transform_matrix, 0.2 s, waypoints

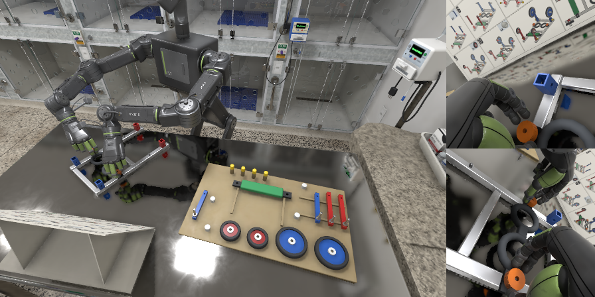R 577 -95 43, 0 5 -100, 23 97 5, 28, tips 15 26 124, 24 68 125, 6 69 125, -10 40 66, -22 39 59. L 598 94 45, 3 3 -100, -73 -68 -4, 29, tips 15 -24 124, 24 -68 125, 6 -69 125, -10 -40 66, -22 -39 60. Base. Camera 870 755 725, -61 -39 -69, -54 84 1
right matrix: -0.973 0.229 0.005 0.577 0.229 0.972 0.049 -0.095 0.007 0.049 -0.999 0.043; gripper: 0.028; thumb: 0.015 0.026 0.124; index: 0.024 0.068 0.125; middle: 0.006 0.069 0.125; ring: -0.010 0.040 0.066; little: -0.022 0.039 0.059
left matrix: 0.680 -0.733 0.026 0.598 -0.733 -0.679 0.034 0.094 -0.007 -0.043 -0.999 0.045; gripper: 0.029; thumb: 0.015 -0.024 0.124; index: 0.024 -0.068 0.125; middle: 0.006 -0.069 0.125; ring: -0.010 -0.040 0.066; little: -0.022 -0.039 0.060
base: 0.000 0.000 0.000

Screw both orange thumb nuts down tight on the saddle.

right matrix: -0.970 0.244 0.018 0.577 0.244 0.969 0.045 -0.095 -0.006 0.048 -0.999 0.043; gripper: 0.023; index: 0.024 0.064 0.125; middle: 0.006 0.065 0.125; little: -0.021 0.039 0.059
left matrix: 0.672 -0.740 0.025 0.598 -0.740 -0.671 0.036 0.094 -0.010 -0.042 -0.999 0.043; gripper: 0.021; thumb: 0.015 -0.028 0.124; index: 0.024 -0.063 0.125; middle: 0.006 -0.064 0.125
